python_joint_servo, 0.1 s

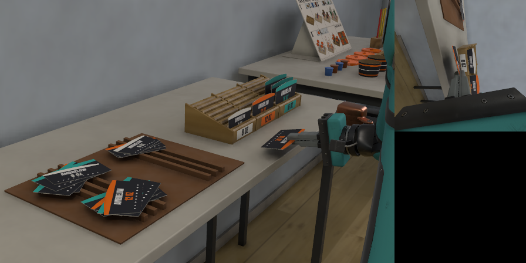R joints 79 -8 137 89 72 -41, 356 -423 32, 98 -5 -20, 21 7 98, 0. Camera 16 602 430, 48 -81 -34, -86 -51 2
arm.servo_j([1.385, -0.148, 2.383, 1.552, 1.259, -0.721])
arm.gripper.move(0.000)

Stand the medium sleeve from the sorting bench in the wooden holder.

arm.servo_j([1.328, -0.182, 2.250, 1.317, 1.128, -0.782])
